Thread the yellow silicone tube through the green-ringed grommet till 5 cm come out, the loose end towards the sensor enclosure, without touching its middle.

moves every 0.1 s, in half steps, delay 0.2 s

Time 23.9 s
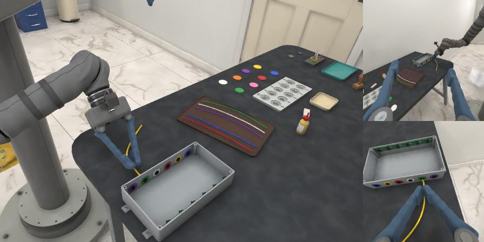C538 R476626367546574450427500432000e382597350 L489559506505514401406534500124e405562589

hold
R496498502
R494498506
R491498509
R491498509
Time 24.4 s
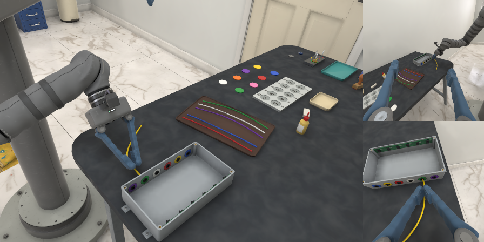C538 R477626366546574450427500432000e382597350 L489559506505514401406534500124e405562589

hold
hold
hold
hold
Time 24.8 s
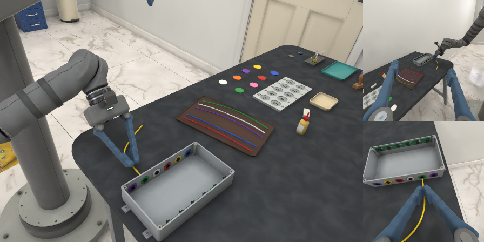C538 R475626368546574450427500432000e381597350 L489559506505514401406534500124e405562589

R502500499
R504500495
R506500494
R505500493e503494494
R506500494
R506500494
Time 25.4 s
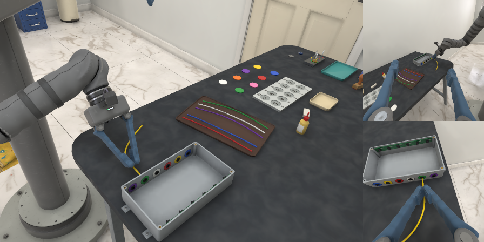C538 R476626367546574450427500432000e382597350 L489559506505514401406534500124e405562589

R504500495
hold
hold
hold
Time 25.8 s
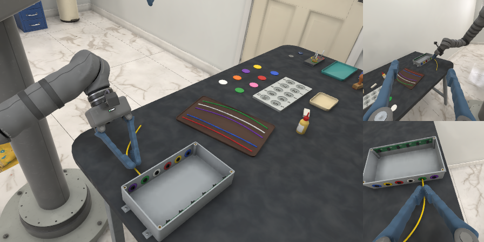C538 R477626366546574450427500432000e382596349 L489559506505514401406534500124e405562589

hold
R504500495
R510500490
R514502483
R516502480
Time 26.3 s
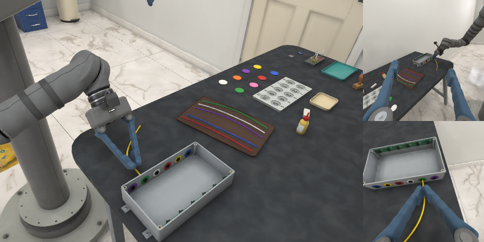C538 R477626366546574450427500432000e382596349 L489559506505514401406534500124e405562589

R515502481
R516502483
hold
R506500494
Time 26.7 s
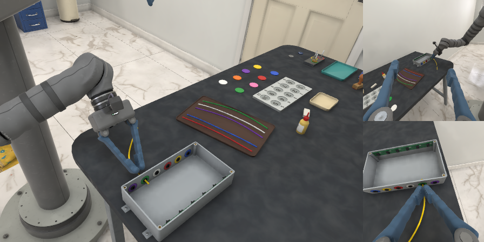C538 R480626363546574450427500432000e383596349 L489559506505514401406534500124e405562589

hold
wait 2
R500500500500500500514
hold
hold
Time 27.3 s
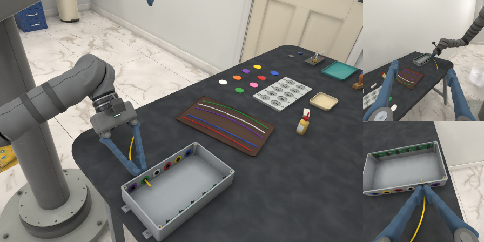C538 R481626362546574450427500432000e383596349 L489559506505514401406534500124e405562589

hold
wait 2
R500496500
R500486500
R500470500503500501500
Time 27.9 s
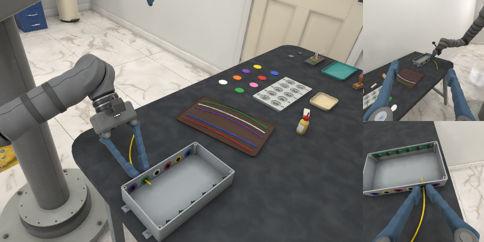C538 R481626362546574450427500432014e383596349 L489559506505514401406534500124e405562589

R501452497507498501500e517480477
R504450491515498503500
R507460480525496505500
R514476475535496506503
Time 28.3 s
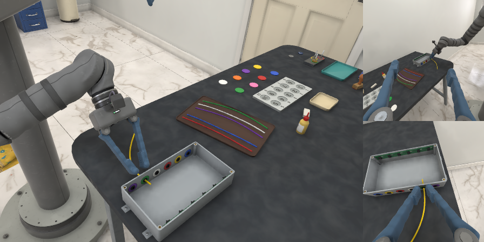C538 R481622362546574451427501432014e384594347 L489559506505514401406534500124e405562589

R516490471540496506500e486510508
R517500468542496507500e486522528
R517504468544496506500e491528539
R513506470540496506500e498524539
